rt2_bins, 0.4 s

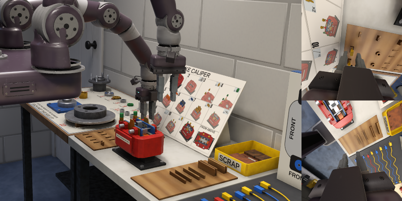R 394 -192 256, 1 0 -100, 94 -34 1, 28. L 584 199 62, 0 0 -100, -100 0 0, 28. Base. Camera -314 -1185 557, 53 81 -25, 84 -54 4

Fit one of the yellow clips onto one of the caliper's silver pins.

0 128 128 128 128 128 128 179 128 128 116 130 128 128 180 128 128 128
